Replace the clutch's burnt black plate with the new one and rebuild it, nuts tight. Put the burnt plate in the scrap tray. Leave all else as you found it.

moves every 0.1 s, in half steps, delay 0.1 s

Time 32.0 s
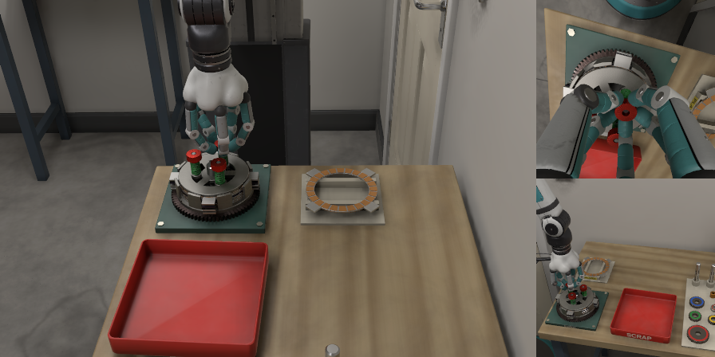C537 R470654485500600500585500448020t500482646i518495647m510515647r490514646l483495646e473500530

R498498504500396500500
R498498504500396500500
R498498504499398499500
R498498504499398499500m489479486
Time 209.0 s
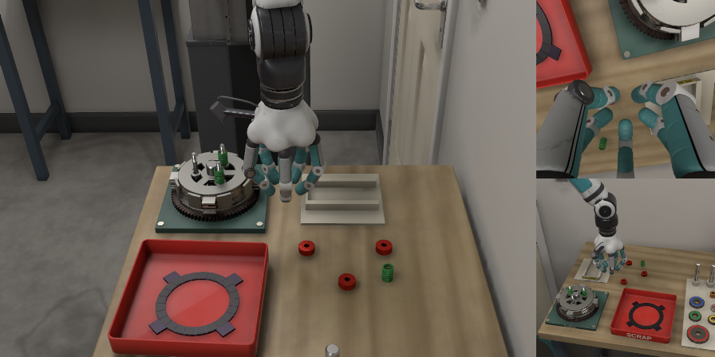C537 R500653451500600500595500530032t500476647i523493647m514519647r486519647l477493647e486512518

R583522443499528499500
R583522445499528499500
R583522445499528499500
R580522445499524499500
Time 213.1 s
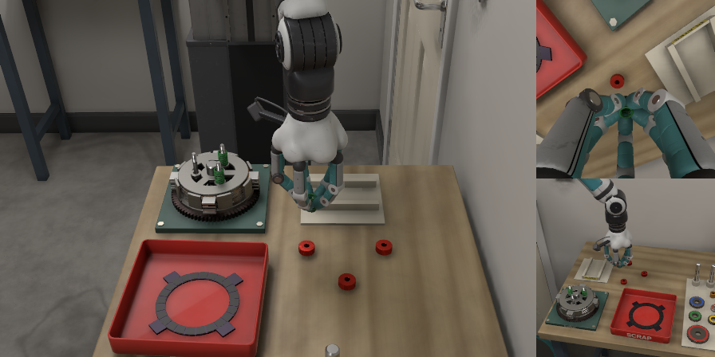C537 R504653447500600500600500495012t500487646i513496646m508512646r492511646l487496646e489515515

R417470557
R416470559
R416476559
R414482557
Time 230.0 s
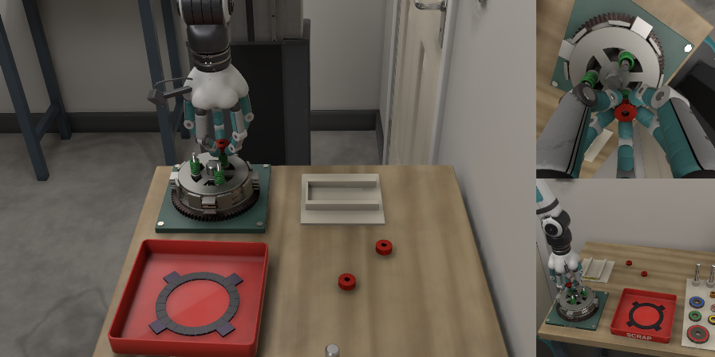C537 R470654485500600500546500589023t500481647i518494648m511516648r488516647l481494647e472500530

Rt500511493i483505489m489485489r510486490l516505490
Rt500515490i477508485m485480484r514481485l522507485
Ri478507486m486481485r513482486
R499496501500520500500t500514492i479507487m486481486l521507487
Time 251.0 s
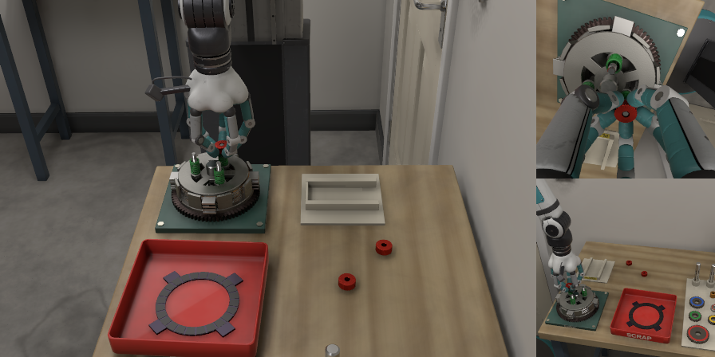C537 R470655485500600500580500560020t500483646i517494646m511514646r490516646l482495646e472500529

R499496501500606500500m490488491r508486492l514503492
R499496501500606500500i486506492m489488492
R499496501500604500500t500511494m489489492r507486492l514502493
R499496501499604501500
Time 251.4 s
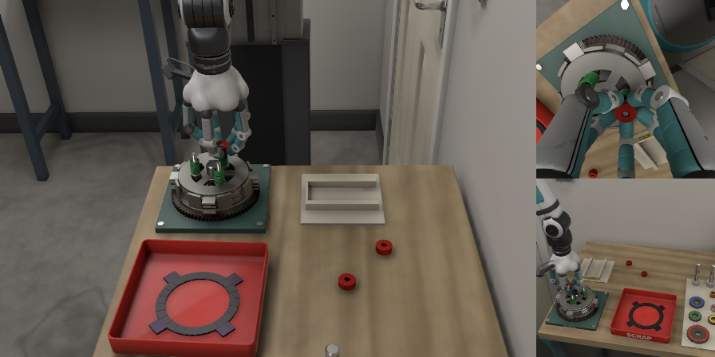C537 R470655485500600500600500494021t500482647i517494646m512514646r490516646l482495646e472500529

R499496501499604501500i486507492l514501493
R499496501499604499500r506486492
R499496501499604499500
R499496501500606500500i487508492m488490492
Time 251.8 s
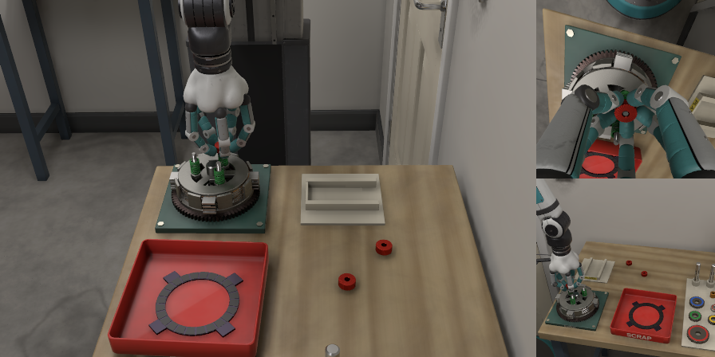C537 R470655485500600500558500419021t500482647i517493646m512514646r490516646l482495646e473500529

R499496501500606500500
R497496500500604500500m487491492r504484492
R497496500500604500500
R497496500499606499500
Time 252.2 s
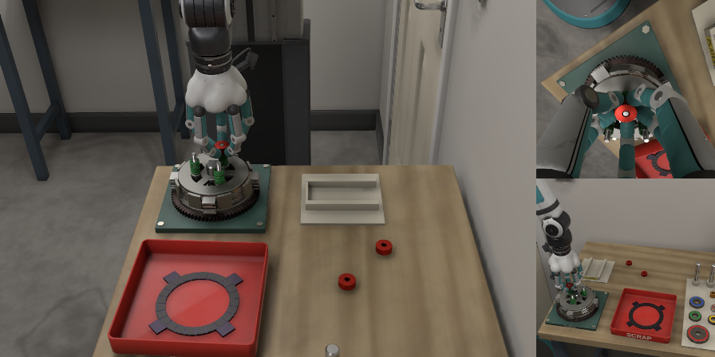C537 R471655485500600500493500400021t500483646i516493646m512514646r491516646l483495646e473500529

R497496500499606499500i487510492m486491492l514501493
R497496500500606500500
R497496500500606500500
R496496501500606500500i488510492m486492492r502483492l514500492
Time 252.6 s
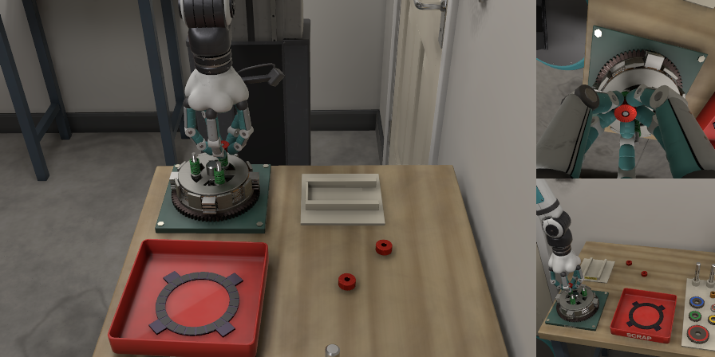C537 R471655485500600500424500435020t500482647i516493646m512513646r491516646l482495646e473500529

R497496503500606500500
R497496503500606500500
R497498503500606500500i489511492m484494492l515500492
R497498503499606501500
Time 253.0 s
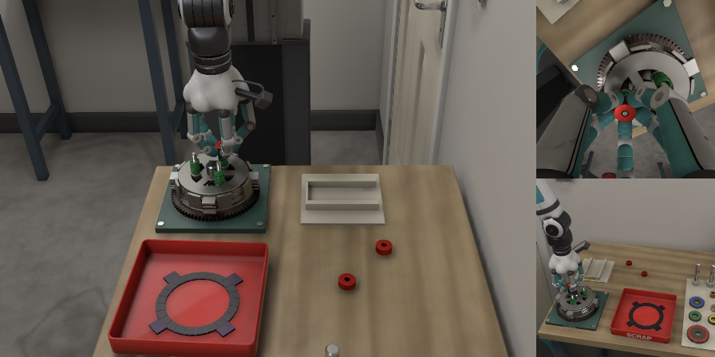C537 R471654484500600500402500519021t500483646i516494646m512513646r487515647l482493646e472500529

R497498505500606500500r507485491l515502492
R498498504500606500500i488507493m488492493r509486492
R497498503500606500500
R498498504500588500500t500507497i492504496m493494496r506492496l509502496
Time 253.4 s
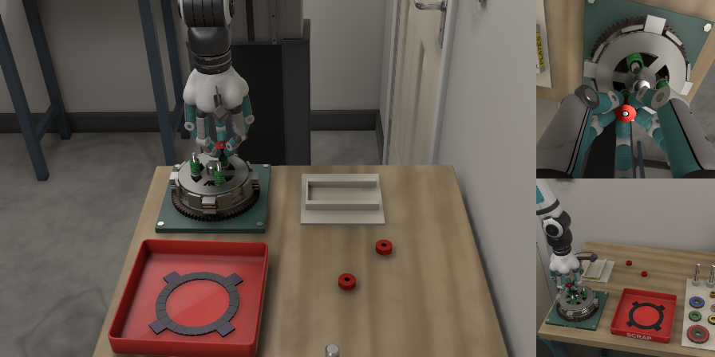C537 R470654485500600500445500584021t500482646i517495646m509516646r488515647l482494646e473500529

R498500504500548500500t500501499i499502499m499499499r499497499l502499499
Rt500499500i501502500m499501500r497498500l500499500
Rm499501500r497499500l500498500
Rt500500499i501502499m500501499r497499499l499499499
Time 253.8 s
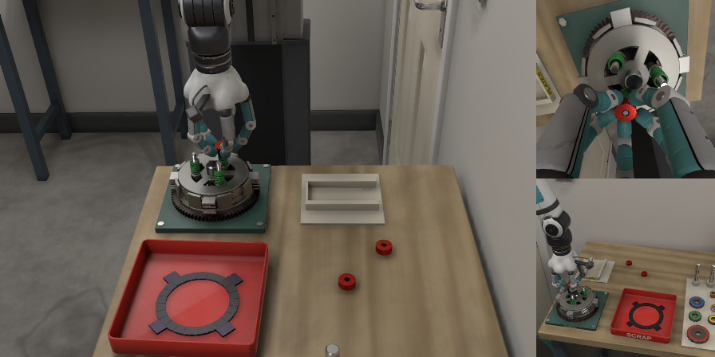C537 R470654485500600500464500593024t500480647i519495647m510517647r486515647l481492646e473500529

R499498501t500499499r498500499
R499498501t500496500i503500499m502504500r496502500l496498500
Rt500496500i504499499m502503500r497503500
Rt500497500r498502500l498499500
Ri502498500m502500500r501502500l499501500
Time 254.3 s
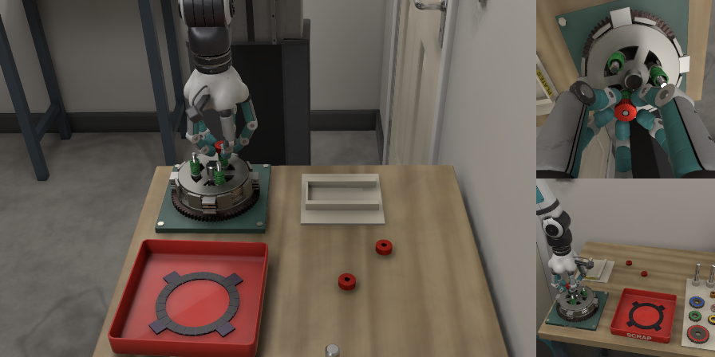C537 R470654485500600500464500593031t500477646i522495645m511520646r483517646l478491646e473500529

R499498501500484500500t500499500i501498501r502502500l500502501
R499498501500444500500m502500500r502502500l499501501
R499498501500410500500i500499501r502502500l499501501
R497498503500398500500
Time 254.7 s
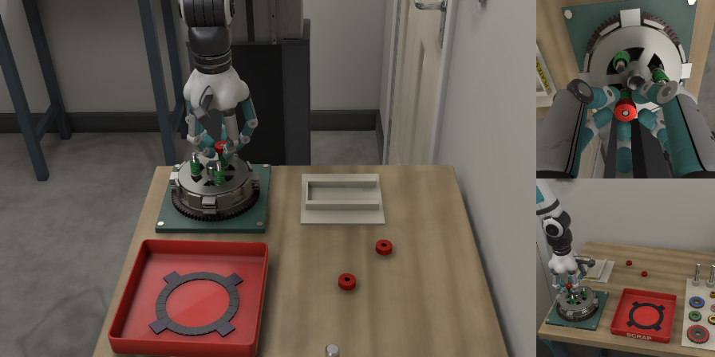C537 R470654485500600500439500579032t500476646i523493646m513520646r484519646l477492646e473500529

R497498503499396499500i500499500
R499498501499396499500
R499500501500396500500
R499500501500396500500
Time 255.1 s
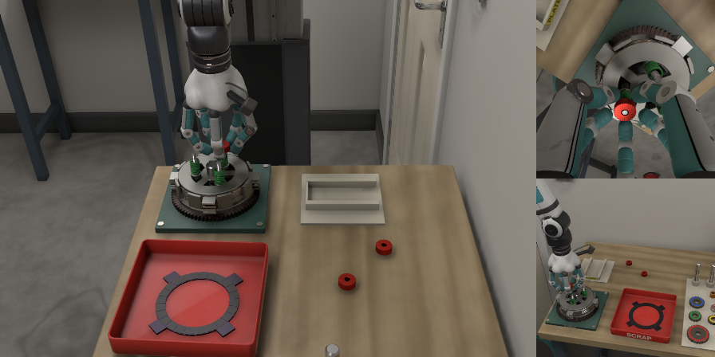C537 R470654485500600500402500522033t500476646i523493646m514520646r486520646l477492647e472500530

R500498503500396500500
R499498501500396500500
R499498501500398500500t500501500l501500500
R497498503500432500500t500504500i496501500m498497500r503497500l504501500
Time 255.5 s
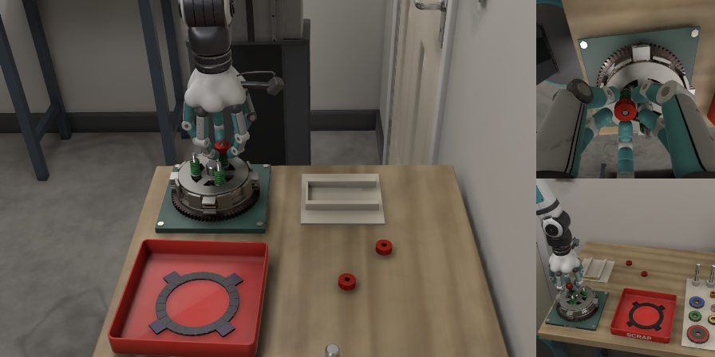C537 R470654485500600500422500437033t500476646i523492646m514520646r486520646l477492647e473500529

R497498503500474500500t500505500m498496500r503496500l505502500
Rt500505500i496501500l505502500
Rt500505500i496502500m498496500r503496500l505502500
Rt500499500i496502500m498496500r503496500l505502500
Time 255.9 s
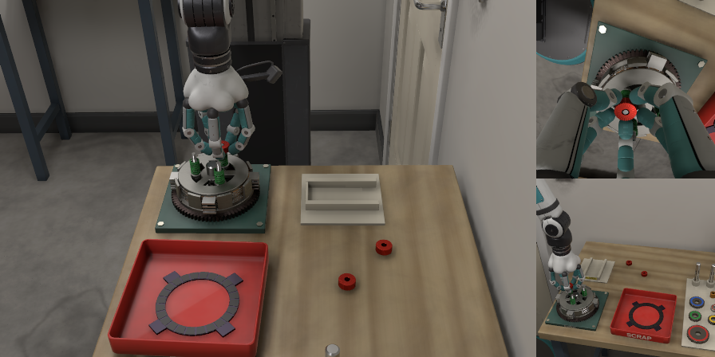C537 R470654485500600500437500422026t500480647i520493646m512517646r488517647l481494647e472500529

Ri499500500m497496500r503496500l501500499
R499500501t500505498i495501498m498497498r503496498l506502497
Rt500510496i490503494m494492494r506492494l511504493
R500500503500504500500t500514494i484506491m491488491r509487490l517506490
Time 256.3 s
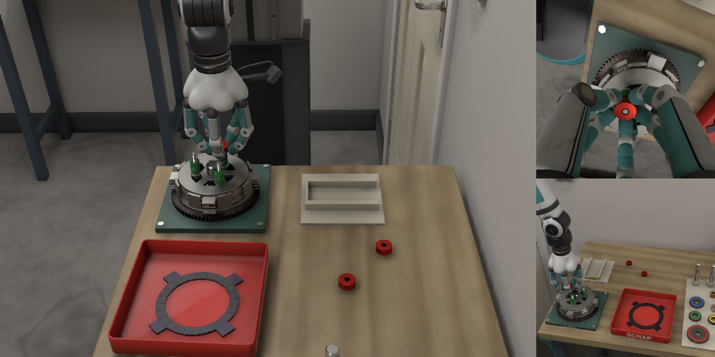C537 R470654485500600500437500423022t500480647i519493647m511515647r489515647l482494647e472500529

R500498503500536500500t500519489i475508484m485480484r515479483l526508483
R499498501500578500500t500523485i470510478m482476478r518474477l531509477
R499498501499598499500m481476478
R500496500499604499500t500522486i472514478m479478479r514473478l530504479
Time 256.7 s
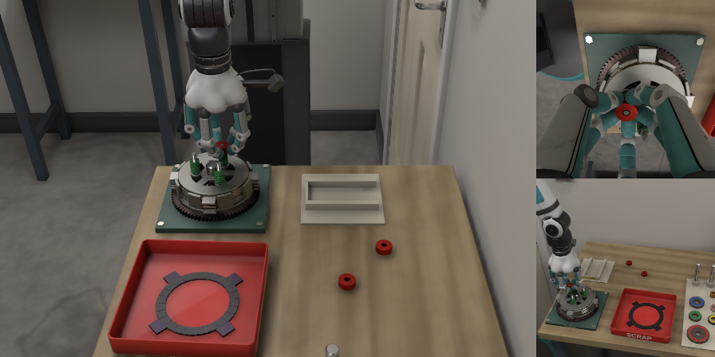C537 R470655485500600500408500461019t500483646i514489645m514511645r495517645l483501645e472500529

R499496501500604500500i476518480m477481480r511471479l532498479
R497496500500604500500i478521480m474484480r506469479l532491480
R497494503500580500500t500522486i481523482m473488482r503468480l534485480
R497494505500540500500i484526484m473492484r500467481l535478480
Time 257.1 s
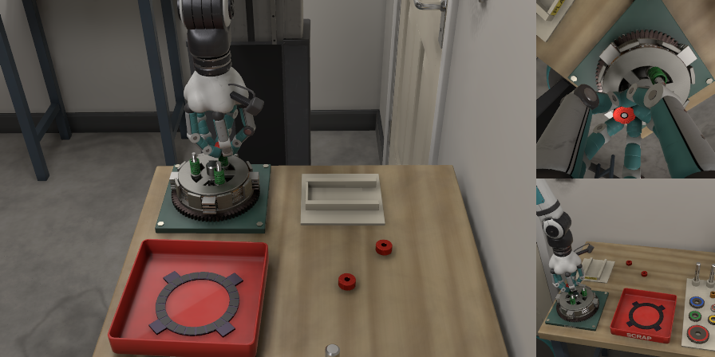C537 R470655484501600500405501531016t500483646i510489643m514503642r501517643l482510644e472501529

Ri484525484m474496486r499467481l536473479
Rt501523485i485526484m473498487r498467481l537471478
Rt501523484i486527483m473499487r497466480
R504494510501524501500t500513493i490506493m491494494r502483491l526488488
